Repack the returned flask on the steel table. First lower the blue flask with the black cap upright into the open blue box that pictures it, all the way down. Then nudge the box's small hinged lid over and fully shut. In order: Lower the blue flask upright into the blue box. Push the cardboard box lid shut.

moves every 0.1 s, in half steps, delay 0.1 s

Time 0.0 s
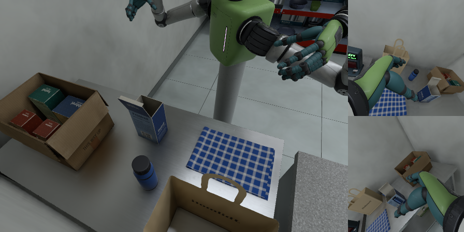C551 R457593477527536411404507474096t515488623i521606624m504606625r487607622l472604602e468647572 L564579358415549519524504597096t515512623i521394624m504394625r487393622l472396602e652633384

hold
Lm500502500
Li498500500m500519499r500511501l500502501
Li496500500m500544485r500542494l502524507
Li495500500m502556462r502564467l506554496
Lm502542456r503552448l507562468
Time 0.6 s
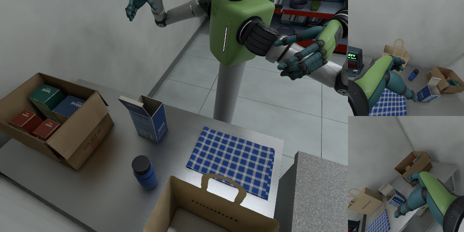C551 R457593477527536411404508474096t515488623i521606624m504606625r487607622l472604602e468647572 L564579358415549519524504597081t515512623i517394624m504438610r488436614l474422609e652633384

Li498500500m502519468r502525456l504539454
Ll502512462
Lm500501494r500500495l500500484
Li500501500m500500495r500499495l501499494
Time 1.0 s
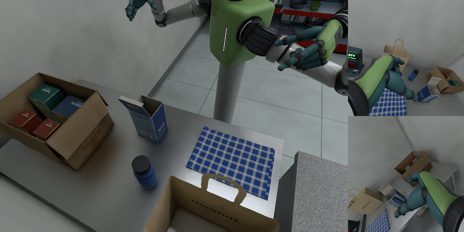C551 R457593477527536411404507474096t515488623i521606624m504606625r487607622l472604602e468647572 L564579358415549519524504597072t515512623i516395624m506457578r490461571l479461562e652633384

L493504500498502497500t500494501i499506501
L482508497494504494500t500489501i499509501
L463516492488510491500t500489503i500514503m500500499r500500498l500500499
L444524489482514485500t500497500i500504500r500500499l500501500
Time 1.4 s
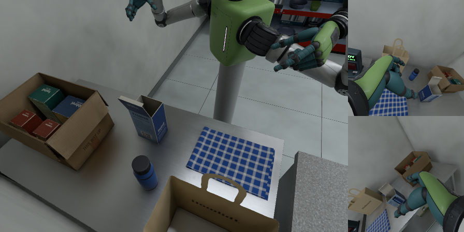C551 R457593477527536411404507474096t515488623i521606624m504606625r487607622l472604602e468647572 L560581357418553520528508596058t515503625i515404626m506457574r490460566l479461559e651632382

L426532489478518478500t500495501i500505501l500501500
L407540486472522473500t500483500i500515500m500500498r500499498l500500498
L396546483468526470500t500500499i500498499m500500501r500499500l500499500
L394548482466526471500t500495500i500506500m500500499r500500499l500499500e447460439
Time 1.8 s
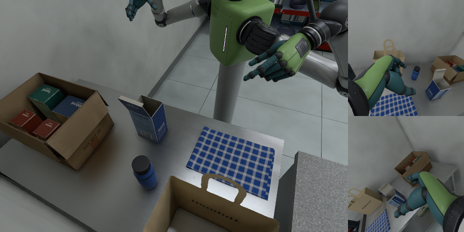C551 R457593477527536411404508474096t515488623i521606624m504606625r487607622l472604602e468647572 L541590354433571519546520587041t515492626i515416626m506457573r490459565l478461558e645624373

L389548483464526471500t500510499i500489499m500500501r500500501l500500502e435460434
L389548483465526470500t500506499m500500501e426458435
L391550482465526470500e416460438
L390552480465526470500l501500500e407468442
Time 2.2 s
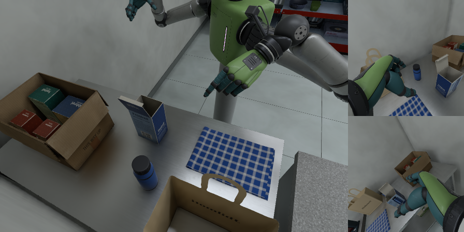C551 R457593477527536411404507474096t515488623i521606624m504606625r487607622l472604602e468647572 L518602350454588510568527568055t515501624i515406626m506457574r490459566l478461560e628615358

L393556478466526471500
L394558475466526471500
L396562471467524473500
L399564468468522475500
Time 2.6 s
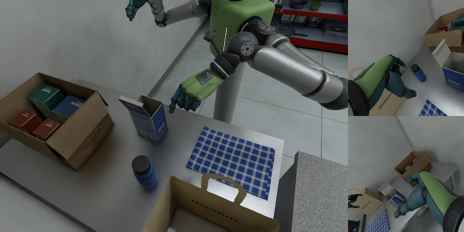C551 R457593477527536411404507474096t515488623i521606624m504606625r487607622l472604602e468647572 L495615345475597494585525547056t515502624i515405625m506457574r490459566l479461560e606611349

L403568463471520475500
L407570458472520477500
L410570456473520479500e413504492
L419570455476518479500e421504496
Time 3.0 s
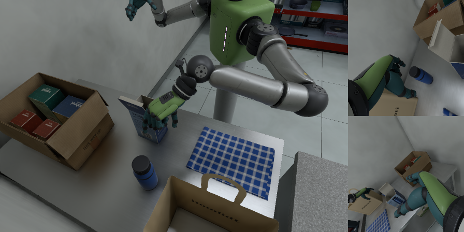C551 R457593476527536411404508474096t515488623i521606624m504606625r487607622l472604602e468647572 L475631337490597476595517528056t515502624i515405625m506457574r490459566l479461560e586612345

L429564456481514484500
L442554462484510489500
L458540469488508491500
L475526478491506494500
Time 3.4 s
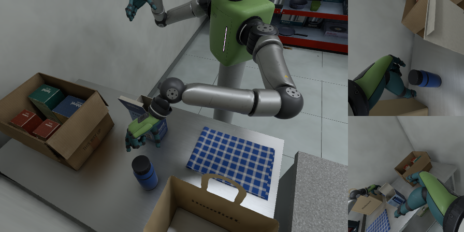C551 R457593477527536411404507474096t515488623i521606624m504606625r487607622l472604602e468647572 L462643329498594465598509517056t515502624i515405625m506457574r490459566l479461560e572614346

L486516488
L494506494
L499500498
hold
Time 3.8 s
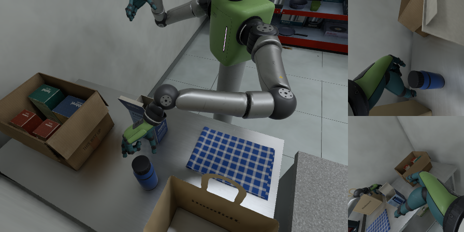C551 R457593477527536411404507474096t515488623i521606624m504606625r487607622l472604602e468647572 L460645327498593464598508516056t515502624i515405625m506457574r490459566l479461560e570614346

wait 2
L500510496t500498500
L499524491t500496500i500502500
L500540484t500495501i500504501
L500548481t500486501i500514501m500500497r500500498l500500498
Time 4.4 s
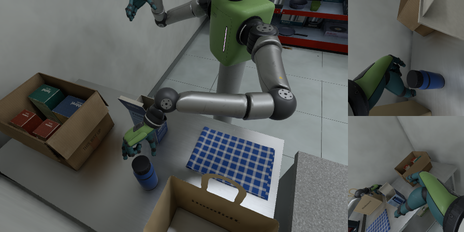C551 R457593477527536411404508474096t515488623i521606624m504606625r487607622l472604602e468647572 L460650325498593464598508516052t515498624i515407626m506457574r490459566l479461560e571616346

L499542482t500498500i500503500m500499500r500501500l500501500
L498530489t500491500i500506500m500500499r500500499l500500499
L500516496t501481498i502517498m500500498r500500498l500499498
Lt500504499i500497499m500500501r500500501l500500501
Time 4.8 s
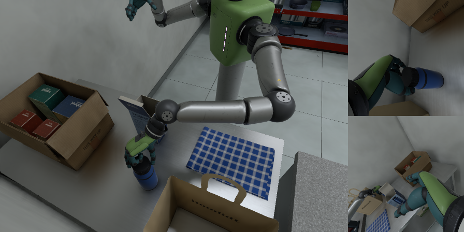C551 R457593477527536411404508474096t515488623i521606624m504606625r487607622l472604602e468647572 L460657322498593464598508516037t515488625i515417626m506456573r490460564l479461558e571618346

hold
L500500500t500490499i500510499m500500501r500500501l500500501
Lt501473497i502527497m500500497r500500497l501499498
Lt502462492i503537492
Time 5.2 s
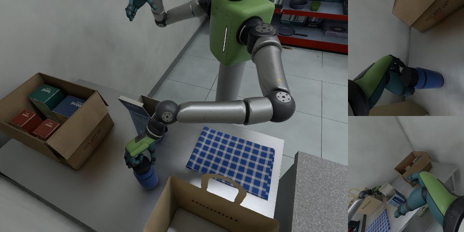C551 R457593477527536411404507474096t515488623i521606624m504606625r487607622l472604602e468647572 L460657322498593464598508516036t515488624i515418625m506456573r490460565l478461559e571618346

Lm500500497r500500497l501499497
Lt503464491i504535491m500500497r500500497
Lm500500497l500500498
Lt503465491m500500497r500500497l500500498
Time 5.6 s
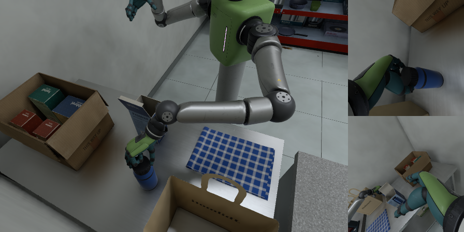C551 R457593477527536411404507474096t515488623i521606624m504606625r487607622l472604602e468647572 L460657322498593464598508516035t515486624i516418625m506456569r490460561l479460556e571618346

Lm500500497l500500498
Lm500500497r500499497l500499498
L500494500
L500484500t503467492i502534492m501500497r500499498l500499498
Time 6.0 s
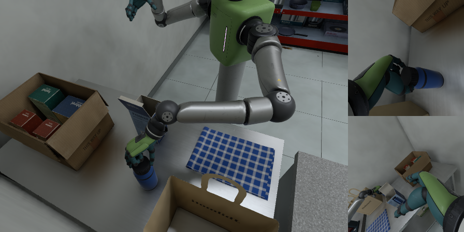C551 R457593477527536411404508474096t515488623i521606624m504606625r487607622l472604602e468647572 L460657322498593464598508516035t515487624i517418626m506456565r490459558l478459553e571618346

L500466500
L502448503t503468492i502532492m500499498r500499499l500499498
L505428509t503469493i503531493
L511412514500502500500t502470493i503530493r499499499e506454499
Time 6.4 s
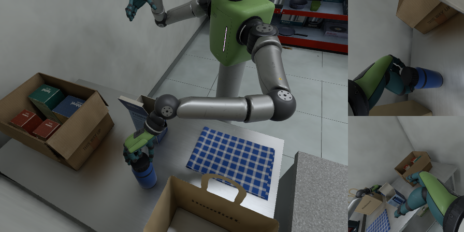C551 R457593476527536411404508474096t515488623i521606624m504606625r487607622l472604602e468647572 L461647323498593464598508516035t516487625i515418625m506455563r490458557l478458551e571615346

L519406524t501471494i503529494r499499499e516438500
L529404532500504500500e524440502
L539412542500506500500e532454502
L547420551500506500500e536472502
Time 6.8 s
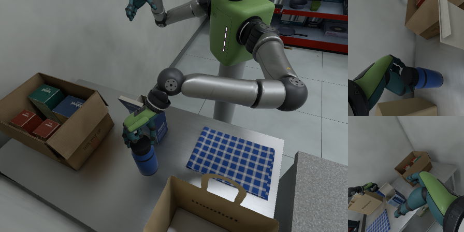C551 R457593476527536411404508474096t515488623i521606624m504606625r487607622l472604602e468647572 L467626330497593463599509512035t516487625i515418625m506455563r490458556l478458551e576603346

L553428561500508500500e536484502
L555436567502508499500
L558440573502508499500t501469493i503531493r500499500
L554444577500508500500
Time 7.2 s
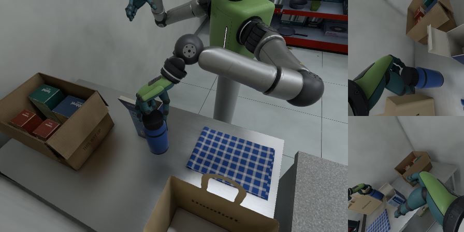C551 R457593476527536411404508474096t515488623i521606624m504606625r487607622l472604602e468647572 L479612344494593463599509506035t516487625i516418625m506455563r490457556l478458551e584601346

L543448584500508500500
L531448591502508499500t501468492i502532492
L513452595502508499500
L492460598502506499500e457460507
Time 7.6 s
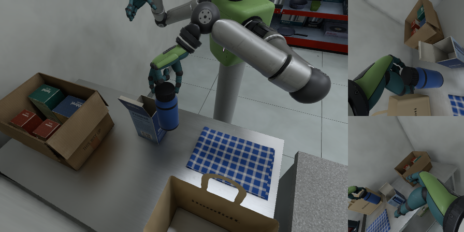C551 R457593476527536411404508474096t515488623i521606624m504606625r487607622l472604602e468647572 L486601363492593464600509500035t516487625i515419625m506455563r490457556l478458551e583597347

L468472594502504499500e439454511
L446482589500504500500t501469493i504530494e421454517
L430496570e420464518
L423508547500502500500t501470493i504529494
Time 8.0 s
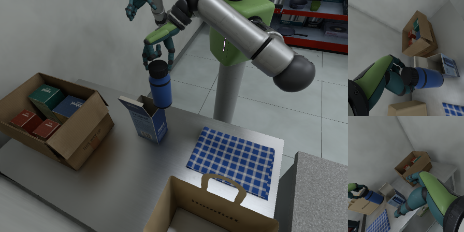C551 R457593477527536411404508474096t515488623i521606624m504606625r487607622l472604602e468647572 L476597382491593464600508498035t516487624i515418625m506455563r490457556l478458551e568588350

L428516525
L437520508
L454516497t501469493i502531493
L469512495
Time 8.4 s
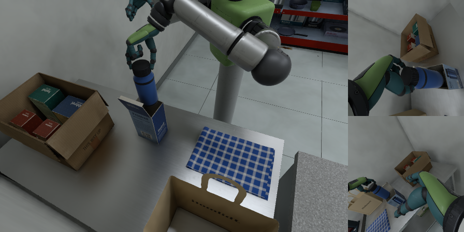C551 R457593476527536411404508474096t515488623i521606624m504606625r487607622l472604602e468647572 L463601385492593464600508497035t516487624i516418625m506455563r490457556l478458551e557587353

L482506497
L492502498
hold
Li503530494
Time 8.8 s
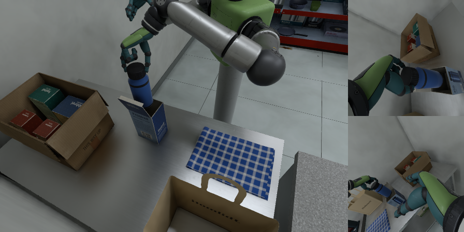C551 R457593477527536411404507474096t515488623i521606624m504606625r487607622l472604602e468647572 L460603384491593464600508497035t516487624i515418625m506455563r490457556l478458551e556587354

hold
Lt500470494i503529494
L503500501
L503508501
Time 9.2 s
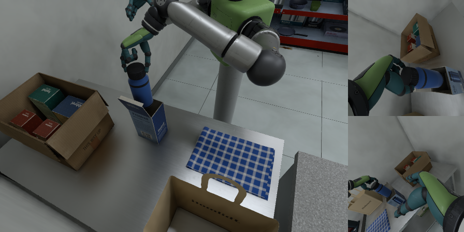C551 R457593477527536411404508474096t515488623i521606624m504606625r487607622l472604602e468647572 L460603384491593464600508497035t515487624i515418625m506455563r490457556l478458551e556587354

L502518499
L502530499t502469493i503531493
L502542499500502500500
L500556500t502468493i503532493
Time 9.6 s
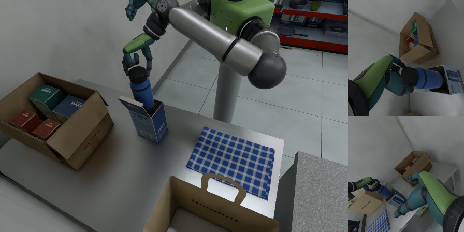C551 R457593477527536411404508474096t515488623i521606624m504606625r487607622l472604602e468647572 L461609384491593464600508497035t515487624i516418625m506455563r490457556l478458551e557590352

L500568500t502467492i503533492
L501576497
L501582497e511526491
L501582497
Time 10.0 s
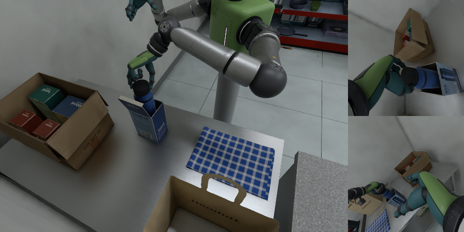C551 R457593476527536411404508474096t515488623i521606624m504606625r487607622l472604602e468647572 L460626384491593464600508497035t515487624i516418625m506455563r490457556l478458551e559597350

L501584497
L501582497
L499576498
L500566500
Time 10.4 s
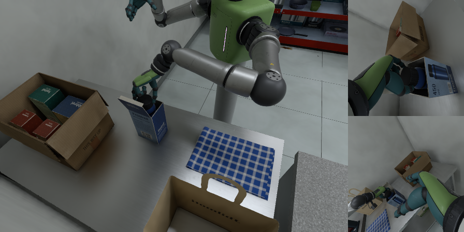C551 R457593476527536411404508474096t515488623i521606624m504606625r487607622l472604602e468647572 L460644383491593464600508497035t515487624i516418625m506455563r490457556l478458551e560604349

L501558502t503468493i503532493
L501542502
L500530500
L500520500
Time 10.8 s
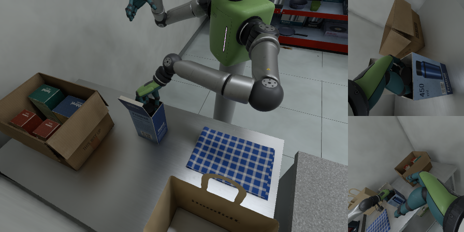C551 R457593477527536411404508474096t515488623i521606624m504606625r487607622l472604602e468647572 L460655383491593464600508497035t515487624i516418626m506455563r490457556l478458551e559608348

L500512500
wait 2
Lt503471494i502529494
Lt501486499i500513499
Lt500501500i500499500
L501502497t500501500
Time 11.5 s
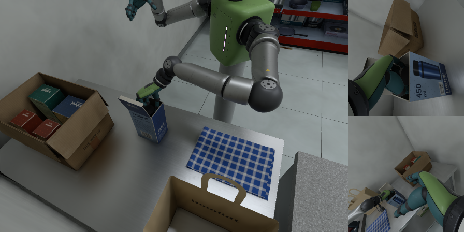C551 R457593477527536411404507474096t515488623i521606624m504606625r487607622l472604602e468647572 L460656383491593464600509497037t515488625i516417626m506455563r490457556l478458551e559608348

Lt500501500i500499500
L502498499t500502500i500499500
L500486500t500504500i500497500
L500472500t500507500i500494500m500501505r500502503l501502502
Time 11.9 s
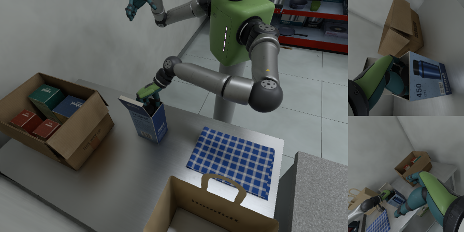C551 R457593477527536411404508474096t515488623i521606624m504606625r487607622l472604602e468647572 L460655383491593464600508497041t515491625i516414626m506455563r490457556l478458551e560608348

L500452500t500504500i499494500m500502507r500501503l500501503
L500434500i499498500m500502508r500502507l501502506e502468503
L501416502496502500500i499502500m500500506r500500504l500501503
L502410503490506503500t500499500i500503500m500499504r500501503
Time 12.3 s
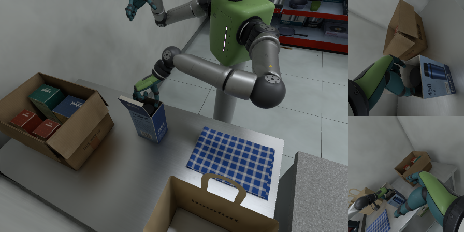C551 R457593477527536411404507474096t515488623i521606624m504606625r487607622l472604602e468647572 L460641383490592463600509496046t515495624i515410626m506457571r490459562l478460556e560602349

L508412493490506503500m500499503r500500502l501501503
L509420480493504504500i500501500
L509440476497502502500r500500502
L507464477r500500502
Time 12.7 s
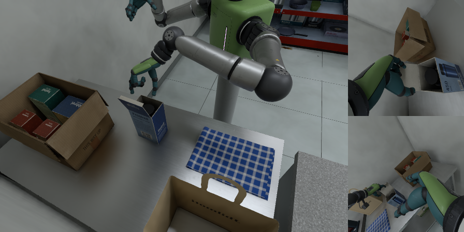C551 R457593477527536411404507474096t515488623i521606624m504606625r487607622l472604602e468647572 L462624380487590459599511492045t515494625i515412626m506456574r490459564l479461559e563597349

L503484486l500500501
Lr500501501
hold
hold
L499498491
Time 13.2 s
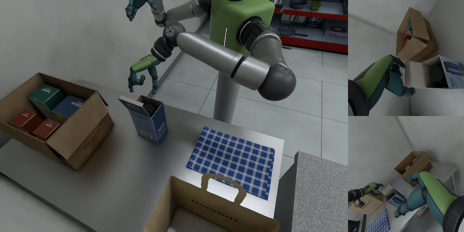C551 R457593477527536411404508474096t515488623i521606624m504606625r487607622l472604602e468647572 L462622378487590459599511492045t515494625i515412626m506456574r490460566l479461559e564597349

L499494479
L500492465
L499490452
L490494448
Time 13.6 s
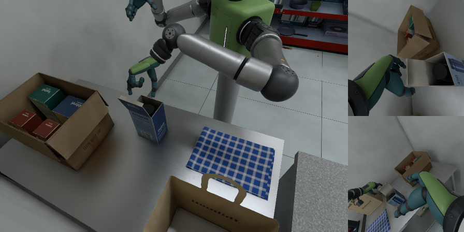C551 R457593477527536411404507474096t515488623i521606624m504606625r487607622l472604602e468647572 L462620371487590459599511492045t515494625i515412626m506456574r490460566l479461559e567598348

L482502450
L483520461
L491536477
L502538503
